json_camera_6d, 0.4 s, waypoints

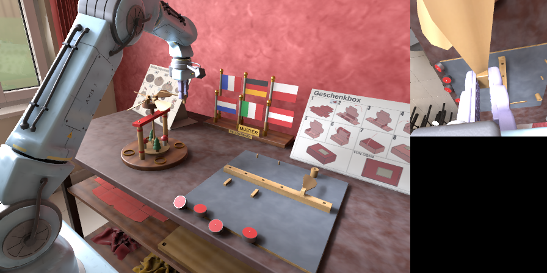R -77 -141 856, -2 92 40, 57 -32 76, 11. Base. Camera 500, 3 -91 -41
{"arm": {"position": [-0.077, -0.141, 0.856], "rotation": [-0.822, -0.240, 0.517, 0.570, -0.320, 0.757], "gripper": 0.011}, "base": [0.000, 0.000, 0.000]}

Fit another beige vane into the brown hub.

{"arm": {"position": [-0.164, -0.193, 0.881], "rotation": [-0.983, -0.089, 0.161, 0.183, -0.394, 0.901], "gripper": 0.000}, "base": [0.000, 0.000, 0.000]}
